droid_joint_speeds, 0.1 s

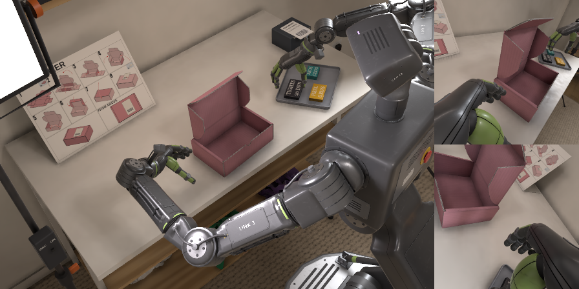R joints 109 67 -122 107 98 -37 1, 481 -262 917, -5 8 -100, 82 57 0, 71, tips 15 3 124, 21 90 126, 4 90 125, -13 91 121, -28 92 108. L joints 47 45 -33 71 109 -84 -13, 494 223 920, -47 -56 -68, -77 64 1, 96, tips 16 12 123, 21 -106 124, 4 -106 126, -13 -107 122, -28 -104 102. Torso joints 392. Base. Camera -294 837 2017, 51 -48 -72, -74 -67 -9

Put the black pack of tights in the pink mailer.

[-0.25, 0.08, 0.07, -0.60, 0.01, 0.10, -0.23, 0.26, 0.000, 0.000, 0.000, 0.000, 0.000, 0.000, 0.000, 0.000, 0.000, 0.000, 0.000, 0.000, 0.000, 0.000, 0.000, 0.00, 0.00, 0.00, -0.01, 0.00, 0.00, 0.00, 0.00, 0.000, 0.000, 0.000, 0.000, 0.000, 0.000, 0.000, 0.000, 0.000, 0.000, 0.000, 0.000, 0.000, 0.000, 0.000, 0.000, 0.000, 0.000, 0.00]
